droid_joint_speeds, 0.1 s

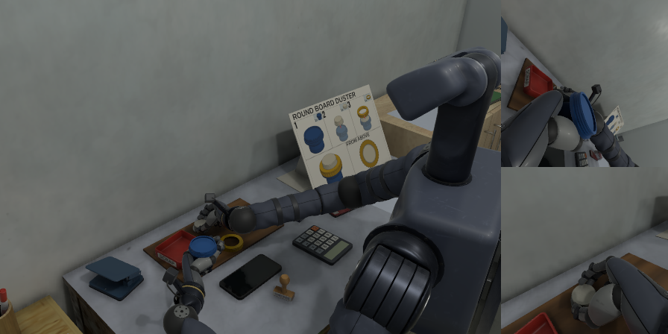R joints 45 22 -65 76 -11 -74 140, 699 -172 786, 67 18 -72, 38 -92 12, 35, tips 16 22 124, 23 71 125, 6 75 126, -10 40 64, -21 39 58. L joints 13 15 -16 90 107 -55 22, 505 17 922, -29 -94 21, -93 32 16, 0, tips 16 -45 121, 23 -57 123, 5 -43 118, -10 -44 56, -22 -42 51. Torso joints 662. Camera -23 788 1678, 43 -75 -50, -86 -51 1

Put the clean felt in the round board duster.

[-0.01, 0.06, 0.03, 0.15, 0.02, -0.09, -0.04, 0.82, 0.000, 0.000, 0.000, 0.000, 0.000, 0.000, 0.001, -0.020, -0.005, 0.000, 0.000, -0.017, 0.003, 0.009, -0.018, 0.00, 0.00, 0.00, 0.01, 0.00, 0.00, 0.00, 1.00, 0.000, 0.000, 0.000, 0.000, 0.000, 0.000, 0.000, 0.000, 0.000, 0.000, 0.000, 0.000, 0.000, 0.000, 0.000, 0.000]
